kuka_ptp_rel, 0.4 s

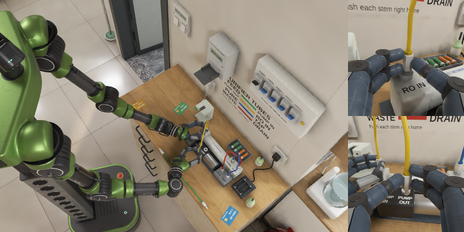R joints 7 6 69 85 -74 -14, 632 -99 1000, 87 47 -13, 49 -87 9, 7, tips 0 -11 144, 12 12 146, -12 13 146. L joints -15 21 31 140 -44 -62, 707 35 956, 100 -3 1, -2 -100 -4, 8, tips 0 15 144, 12 -10 145, -12 -10 146. Torso joints 792. Base. Camera 397 -701 2511, 9 48 -87, 98 -22 -1

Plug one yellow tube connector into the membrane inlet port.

R: PTP_REL {A1 0.04, A2 -0.11, A3 0.21, A4 -0.04, A5 -0.04, A6 0.08}
R: GRIP(0.0)
L: PTP_REL {A1 0.11, A2 -0.47, A3 1.00, A4 -0.47, A5 0.33, A6 0.57}
L: GRIP(15.2)
L: SET_thumb({thumb_x 0.0, thumb_y 17.6, thumb_z 5.4})
L: SET_index({index_x 0.0, index_y -15.4, index_z 5.4})
L: SET_middle({middle_x 0.0, middle_y -17.4, middle_z 6.3})
